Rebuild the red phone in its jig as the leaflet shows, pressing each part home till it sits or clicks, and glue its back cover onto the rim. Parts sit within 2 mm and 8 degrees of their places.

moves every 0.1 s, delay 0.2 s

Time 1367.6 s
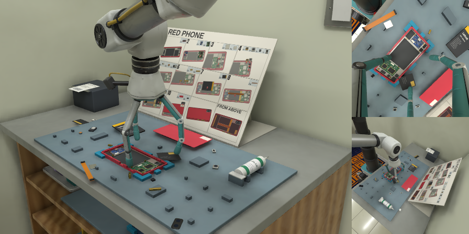C520 R486595447498599512553491584123t500432699i559534700m441534699e514488357

R498507500
hold
hold
R498499499
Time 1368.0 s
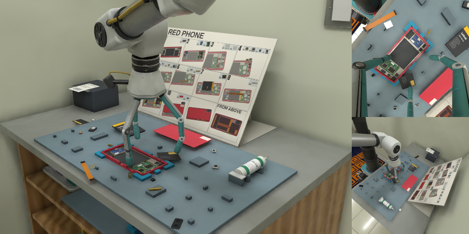C520 R486595447498599512553491584124t500432699i559534700m441534699e514487357

R499496499
R499495499
hold
hold
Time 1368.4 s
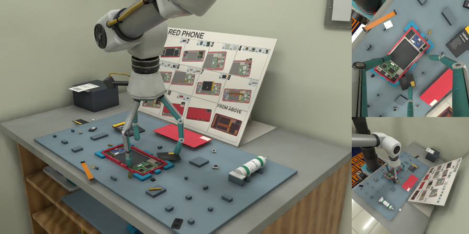C520 R486595447498599512553491584123t500432699i559534700m441534699e514487357

hold
hold
R498504500
R498507500
R498507499
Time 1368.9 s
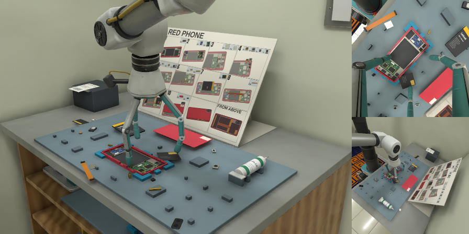C520 R486594447498599512553491584124t500432699i559534700m441534699e514487357

hold
R499499499
R499496499
R499495499
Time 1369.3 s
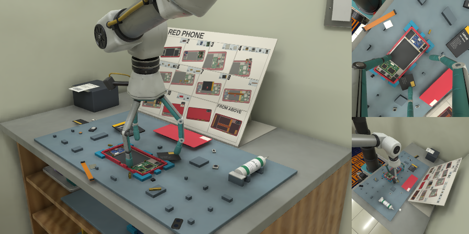C520 R486596447498599512553491584123t500432699i559534700m441534699e514488357

R499497499
R498502500
R498507500
hold
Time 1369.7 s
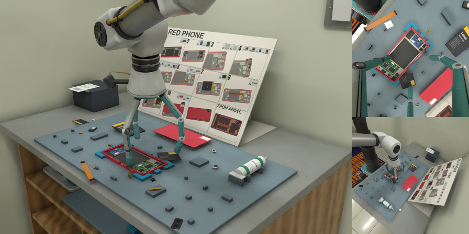C520 R486594446498599512553491584124t500432699i559534700m441534699e514487357

hold
R499499499
R499496499
R499495499
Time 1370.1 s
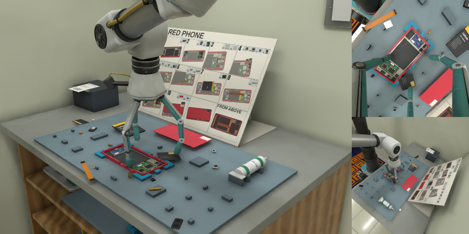C520 R486596447498599512553491584123t500432699i559534700m441534699e514488357

hold
R498502500
R498507500
hold
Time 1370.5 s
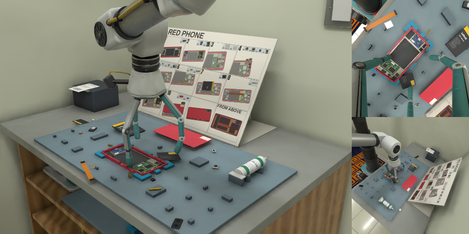C520 R486595446498599512553491584124t500432699i559534700m441534699e514487357

hold
R499499499
R499496499
R499495499
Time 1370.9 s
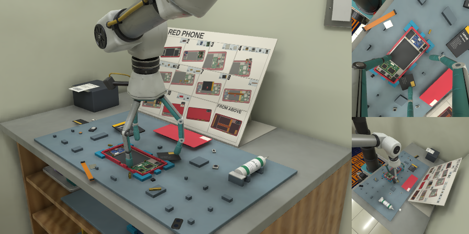C520 R486596447498599512553491584123t500432699i559534700m441534699e514488357

R499497499
R498502500
R498506500
R498507500
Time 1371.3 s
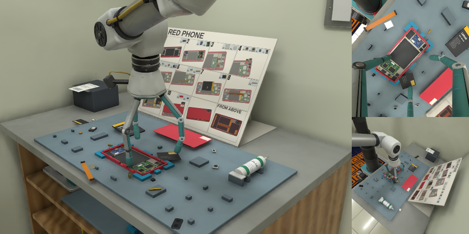C520 R486595446498599512553491584124t500432699i559534700m441534699e514487357

R498504499
R499499499
R499496499
R499495499
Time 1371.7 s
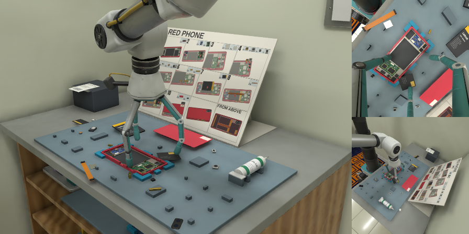C520 R486596447498599512553491584123t500432699i559534700m441534699e514488357

R499497499
R498502500
R498506500
R498507500
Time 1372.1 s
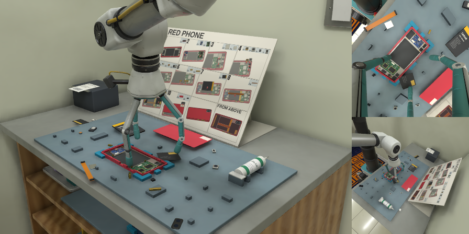C520 R486595446498599512553491584124t500432699i559534700m441534699e514488357

hold
R499500499e501497503
R499497499
R499496499
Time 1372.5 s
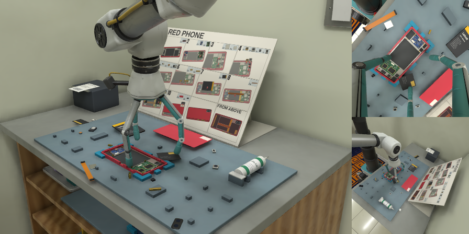C520 R486595447498599512553492584124t500432699i559534700m441534699e514488357

R498498499
R498503500
R498507500
hold
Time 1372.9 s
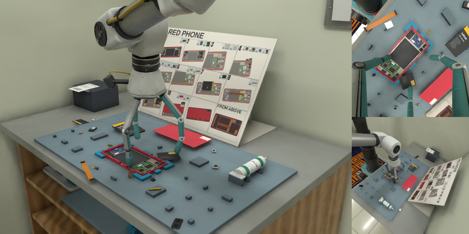C520 R486595446498599512553491584124t500431699i559534700m441534699e514487357

hold
R499500499
R499497499
R499496499
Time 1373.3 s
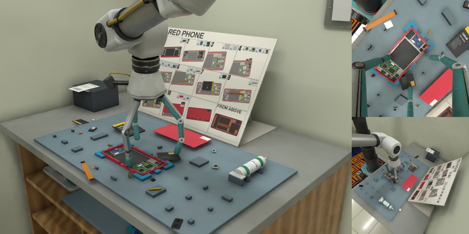C520 R486595447498599512553492584124t500431699i559534700m441534699e514487358

R499498499
R498502500
R498507500
hold
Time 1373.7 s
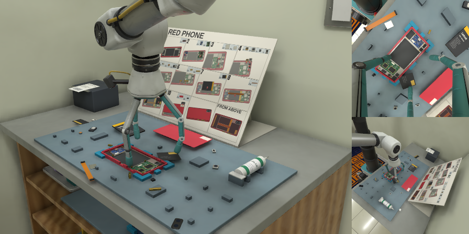C520 R486595446498599512553491584124t500431699i559534700m441534699e514487357

hold
R499500499
R499497499
R499496499
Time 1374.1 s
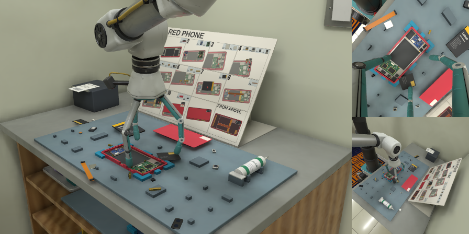C520 R486595447498599512553492584124t500431699i559534700m441534699e514488357

R499498499
R498502500
R498507500
Rt500501500
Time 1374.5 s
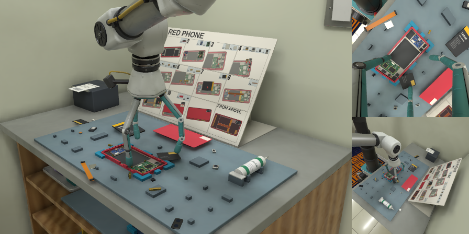C520 R486595446498599512553491584124t500431699i559534700m441534699e514487357

hold
R499504499501500499500
hold
Rt500500501
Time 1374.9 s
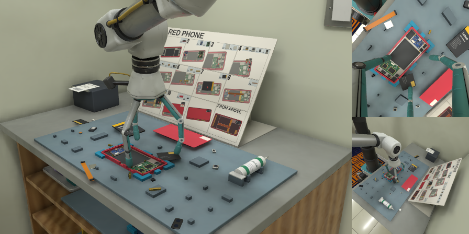C520 R486595447498599511553492584124t500432699i559534700m441534699e514488357

hold
hold
hold
R499501499
R499498499501500500500m500501501
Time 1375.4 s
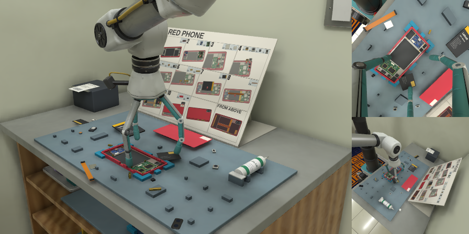C520 R486595447498599512553491584124t500431700i559534700m441534699e514488357

R499497499
hold
R498502499
R498506500m500500499
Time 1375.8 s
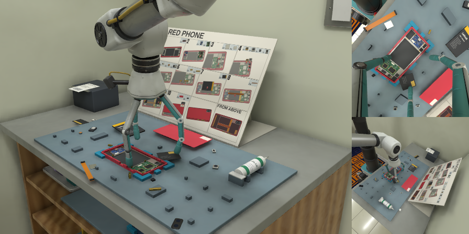C520 R486595446498599512554491584124t500432700i559534700m441535700e514487357

R498507500500500499500
hold
R499501499
R499498499501500500500
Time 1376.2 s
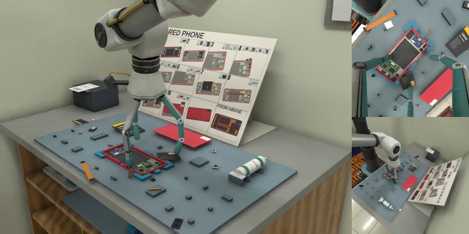C520 R486595446497599512553491584124t500431700i559534700m441535699e514488357

R499497499t500500499
Rt500500499
R498502500
R498506500500500499500e500500506
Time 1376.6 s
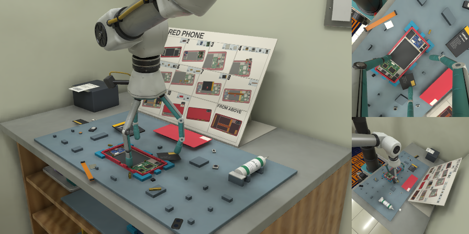C520 R486595446497599512554491584124t500432700i559534700m441535699e514488357

R498507500
R499504500
R499500499t500500501
R499497499
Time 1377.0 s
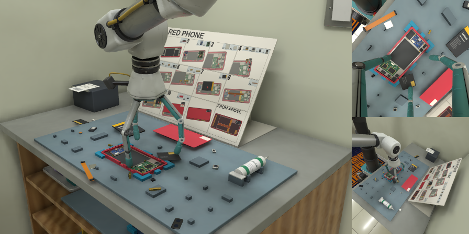C520 R486595447498599512553491584124t500431699i559534700m441535699e514487357

R499496499
R499498499
R498502499
R498507500
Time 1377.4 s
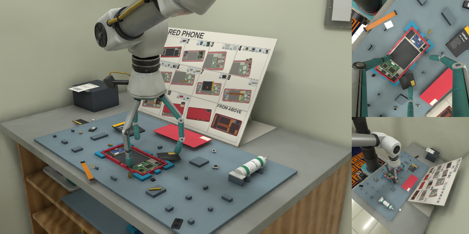C520 R486595446498599512554491584124t500431700i559534700m441535699e514487357

hold
hold
R499501499
R499497499
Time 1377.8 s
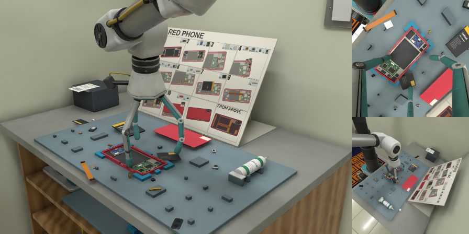C520 R486595447498599512554491584124t500431699i559534700m441535699e514487357

hold
hold
R498503499
R498506499t500501500
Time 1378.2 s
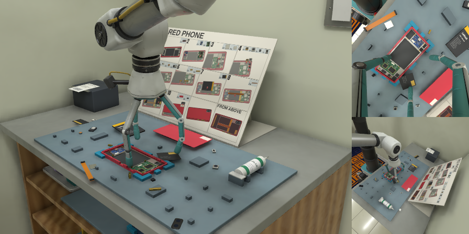C520 R486595446498599512554491584124t500431700i559534700m441535699e514487357

R498507500
R499504500
R499501500
R499497499
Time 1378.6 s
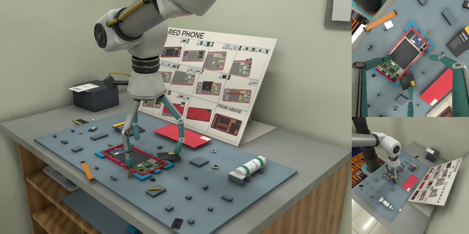C520 R486595446498599512554491584124t500432699i559534700m441535699e514487357

hold
hold
R498502500t500499500
R498506500
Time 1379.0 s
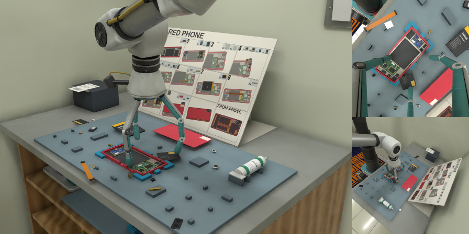C520 R486595446498599512554491584124t500432700i559534700m441535699e514487357

R498507500
hold
hold
Rm500499500
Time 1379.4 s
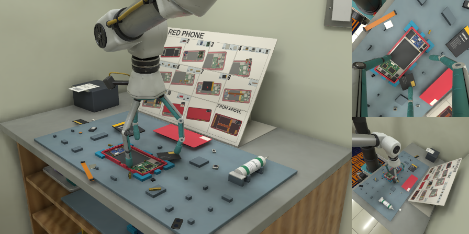C520 R486595447498599512554491584124t500432699i559534700m441535699e514488357

hold
Rm500499501
hold
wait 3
Rt500501500
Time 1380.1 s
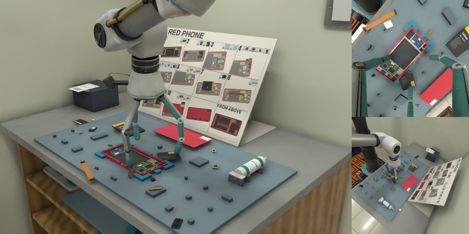C520 R486595447498599512553491584124t500431699i559534700m441534699e514488357

hold
hold
hold
hold
hold
Rt500501501
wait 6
Rm500498500
hold
hold
R499501499
R499498499
R499497499
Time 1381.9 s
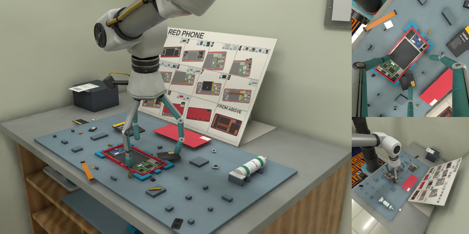C520 R486595447498599511553491584124t500431700i559534700m441534699e514488358

R499498499
R498502499m500501500
R498506499t500500499
R498507499t500499499
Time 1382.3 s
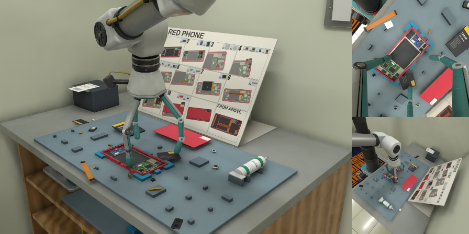C520 R486595446498599512554491584123t500432700i559534700m441533699e514487357

hold
R499504499m500501500
R499504499500499500500
Rt500498500
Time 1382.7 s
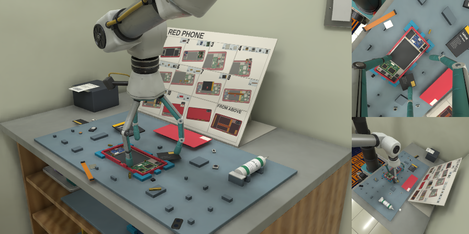C520 R486595447498599512554491584123t500433699i559534700m441533699e514488357

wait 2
Rt500498500m501502501
hold
R499503499t500497500m501503501
R499500499
R499497499500499501500
R499496498
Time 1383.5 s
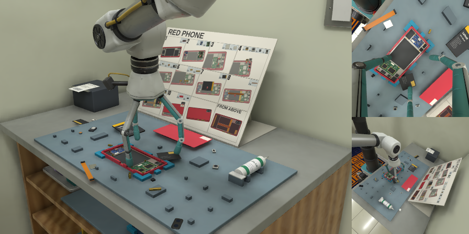C520 R486595447499599512554490584123t500432699i559534700m441534700e514488357

R499498499t500498500
R498502499m500499500
R498506500m499498500
R498507500t500500501
